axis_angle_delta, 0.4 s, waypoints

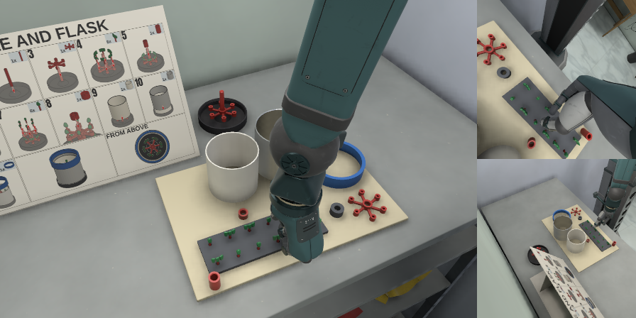R 396 220 53, 61 0 -79, -79 1 -61, 5, tips 21 20 124, 20 39 114, 6 40 63. Base. Camera 131 447 573, 61 -34 -72, -50 -87 -1

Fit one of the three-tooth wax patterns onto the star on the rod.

position: -0.5 0.0 -1.7; rotation: -0.13 0.15 0.98 2.9; gripper: 0.4; thumb: -0.1 0.0 0.0; index: 0.0 0.0 0.0; middle: 0.0 0.0 0.0
base: 0.0 0.0 0.0
